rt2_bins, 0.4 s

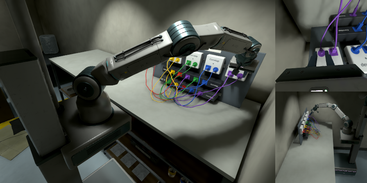R 760 -375 244, 64 3 -77, -5 100 0, 26. Base. Camera -162 -503 551, 60 62 -51, 72 -69 2

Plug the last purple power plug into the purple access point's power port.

0 77 126 163 128 128 128 193 128 128 128
